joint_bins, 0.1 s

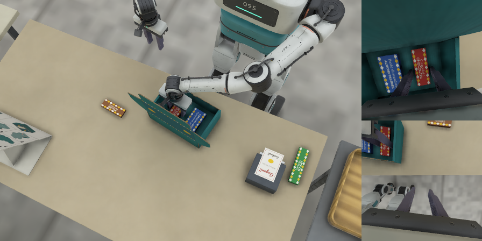R joints 113 85 -115 136 90 -87 53, 299 -330 932, 0 0 -100, -5 -100 0, 45. L joints 80 -16 -106 49 93 -71 63, 470 -134 799, -1 -6 -100, -5 -100 6, 58. Torso joints 371. Base. Camera 912 286 2275, -26 -24 -94, -52 85 -7

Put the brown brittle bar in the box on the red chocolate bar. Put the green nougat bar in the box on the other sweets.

126 123 128 121 128 131 136 143 132 130 131 132 129 125 130 116 128 128 128 128
